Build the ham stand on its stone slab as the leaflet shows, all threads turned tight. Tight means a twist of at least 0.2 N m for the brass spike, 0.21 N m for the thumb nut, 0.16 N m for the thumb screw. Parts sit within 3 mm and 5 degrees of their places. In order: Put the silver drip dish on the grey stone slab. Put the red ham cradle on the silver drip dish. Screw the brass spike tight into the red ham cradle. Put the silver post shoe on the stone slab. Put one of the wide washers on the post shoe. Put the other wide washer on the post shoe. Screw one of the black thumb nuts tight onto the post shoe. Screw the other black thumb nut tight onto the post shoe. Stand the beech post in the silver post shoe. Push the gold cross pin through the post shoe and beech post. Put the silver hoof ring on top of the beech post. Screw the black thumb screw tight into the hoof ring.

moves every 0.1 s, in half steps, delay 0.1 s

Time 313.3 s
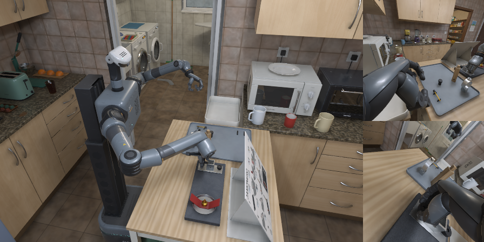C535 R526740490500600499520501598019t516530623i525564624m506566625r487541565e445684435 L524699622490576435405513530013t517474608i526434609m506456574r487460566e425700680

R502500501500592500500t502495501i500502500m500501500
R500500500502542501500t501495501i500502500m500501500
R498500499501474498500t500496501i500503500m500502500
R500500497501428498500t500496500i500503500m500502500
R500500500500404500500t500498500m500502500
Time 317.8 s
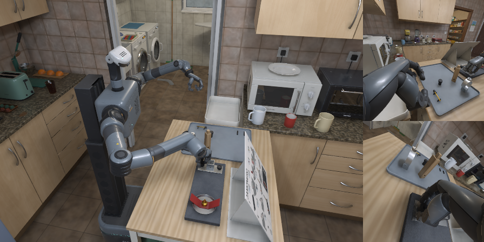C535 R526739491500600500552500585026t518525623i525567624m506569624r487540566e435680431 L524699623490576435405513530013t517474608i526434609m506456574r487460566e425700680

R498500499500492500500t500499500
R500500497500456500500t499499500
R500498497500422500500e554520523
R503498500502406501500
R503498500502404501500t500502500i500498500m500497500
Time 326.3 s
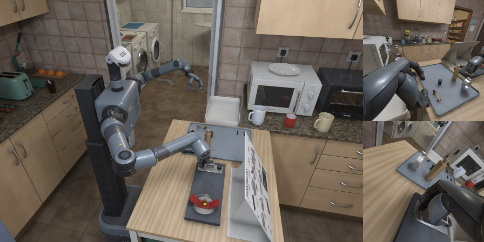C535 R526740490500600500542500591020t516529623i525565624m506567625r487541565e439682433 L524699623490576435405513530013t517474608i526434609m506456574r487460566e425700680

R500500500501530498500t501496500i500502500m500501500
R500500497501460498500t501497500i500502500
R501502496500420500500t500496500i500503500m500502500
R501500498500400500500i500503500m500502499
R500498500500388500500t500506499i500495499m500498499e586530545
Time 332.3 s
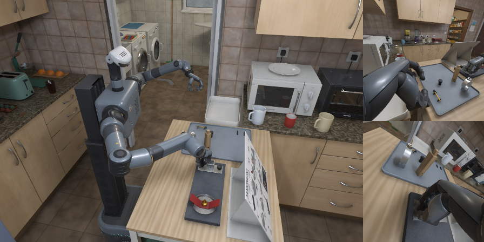C535 R526740490500600500563500577022t516529623i525567624m506567624r487541565e434679431 L524699623490575435405513530013t517474608i526434609m506456574r487460566e425700680

R500500500501426498500t501494501m500503501r500500501
R501500498500402500500t500498500i500501500
R501500498500390500500t500505500i500497500m500498500
R501498498500384500500t500508500i499494500m500494500e593526555
R500500500499392502500
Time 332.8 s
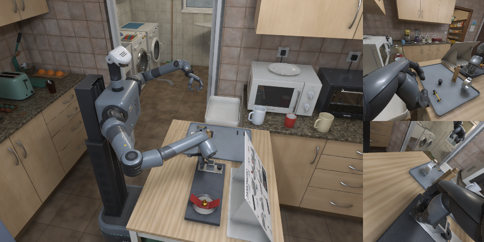C535 R526740490501600500492500600027t517525624i525568625m506569625r487540567e446685436 L524699623490576435405513530013t517474608i526434609m506456574r487460566e425700680

R500500500499470502500t500501500i500495500m500494500
R499500502499560502500t500511497i500495498m500496498r500500499
R496500499497606500500t501523493i499491497m500492496r500500497e418472446
R496500499500614500500t502521493r500500498
R499500502500606500500t502506499i500497500m500496500r500500501
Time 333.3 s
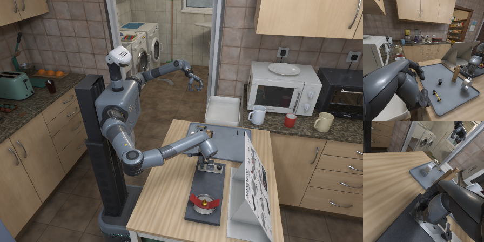C535 R526740490500600499512501599019t515529624i525564625m506566625r487540565e446685436 L524699622490576435405513530013t517474608i526434609m506456574r487460566e425700680

R500500503500596500500t502496501i500500501m500499501
R499500502501568498500t502496501i500501500m500500501
R498500499501502498500t501496501i500502500m500501500
R500502497500442500500t501497500i500503500m500502499
R500502497500410500500t500495500i501506500m500504499
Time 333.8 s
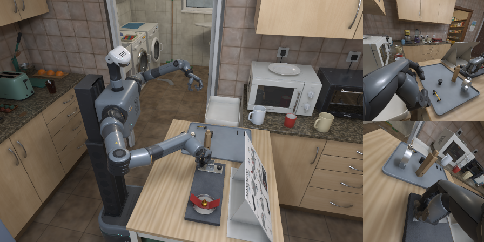C535 R526740490501600500554500584026t517525625i525566625m506568626r487540566e434679431 L524699623490576435405513530013t517474608i526434609m506456574r487460566e425700680

R500500497500394500500t500498499m500503499e571532535
R501498498500386500500t500509498i500495499m500496499
R502498501500382500500t501521495i499487497m500489497r500500498
R502498501499434502500t500503500i500497500m500498500r500500501
R502498501499528502500t500502500i500501500m500499500r500500501e485490487
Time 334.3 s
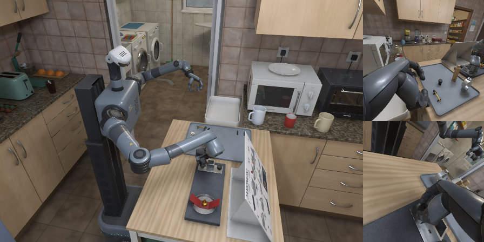C535 R526740490501600501461500592019t518529623i525563624m506566624r487540566e453687441 L524699623490576435405513530013t517474608i526434609m506456574r487460566e425700680

R499498502497594500500t500515496i500494499m500494498r500500499
R497500500498616499500t501528489i499486495m500487494r500500497
R499500502500604497500t501514496i500494498m500494497r500500499
R499498502501580498500t502498500i500502500m500500501r500500502e447462475
R500498503500550500500t503496501i500503501m500501501
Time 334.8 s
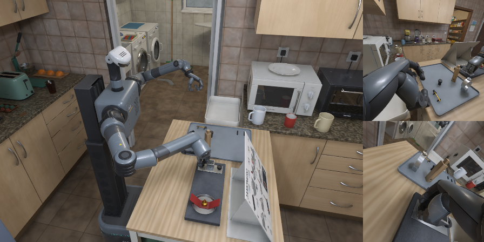C535 R526740490501600500539500592019t516530623i525564624m506567624r487540565e440682433 L524699622490576435405513530013t517474608i526434609m506456574r487460566e425700680

R502498501500522500500t502496501i500503501m500501500
R500500500t501497500i500503500m500502499
Rt501498500i500503500
Rt500498500i500503500
R500500497500478500500t499499500
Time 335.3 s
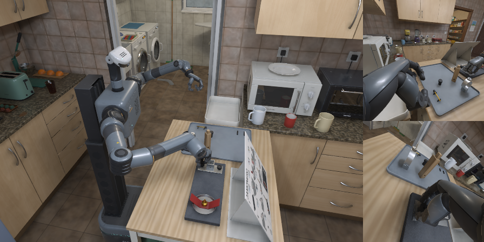C535 R526740491500600500552500585028t518524624i525569625m506569624r487540567e436678431 L524699623490576435405513530013t517474608i526434609m506456574r487460566e425701680

R500502497500440500500
R501502498500414500500
R501500498500406500500
R501498498500404500500t499506500i499494500m500496501
R500498500500402500500e576518553
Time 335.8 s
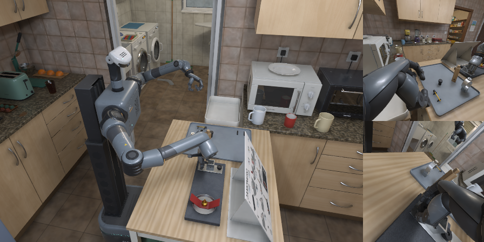C535 R526740490501600500491500600029t517524624i526570625m506570624r487540567e446685436 L525699622490576435405513530013t517474608i526434609m506456574r487460566e425701680

R502500501499450502500i499494500m500495500
R499500502499534502500t501505499i500496499m500497499
R497500500497596500500t501518494i499491497m500492496r500500497e428480450
R498500499498616499500t503529489i499487495m500488494
R499500502501610498500t502514496i500494498m500493497r500500499
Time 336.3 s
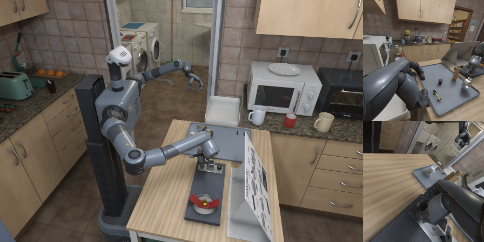C535 R526740490500600499503501600019t516530623i525564625m506566625r487541565e448685437 L524699623490575435405513530013t517474608i526434609m506456574r487460566e425700680

R500500500501600498500t501497501i500500501m500499500r500500502
R502500501500586500500t501496501i500501501m500500501e453462480
R500500500500530500500t501496501i500501500m500501500
R500500497501462498500t500496500i500502499m500502500
R501502496500422500500t500496500i500503500m500502500
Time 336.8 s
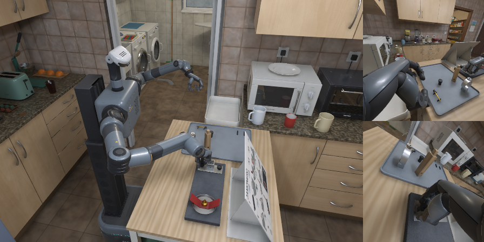C535 R526740491500600499558500581025t517526624i525566625m506568625r487541566e434677431 L524699623490575435405513530013t517474608i526434609m506456574r487460566e425700680

R501500498500400500500i500504500m500503500
R500498500500388500500t500507499i500499499m500495499
R500498500502382501500i500497499m500494499
R502500501500404500500i500499500e576516553
R502500501499488502500t500506499i500497500m500497499
